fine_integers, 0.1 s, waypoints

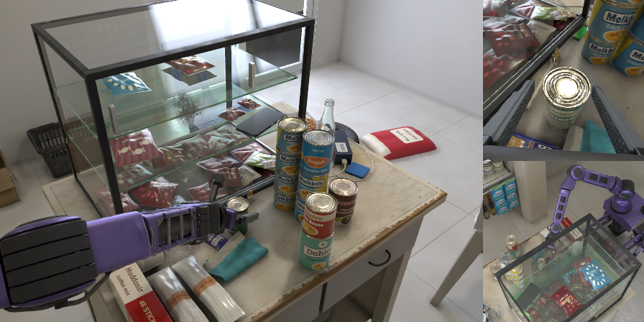R 720 27 849, 74 38 -56, 47 -88 0, 80. Camera 260 -613 1550, 49 66 -57, 80 -59 0
72025,2683,84923,-25144,-6246,-13448,8000

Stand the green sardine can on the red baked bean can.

72564,2896,84422,-25213,-6115,-13491,8000
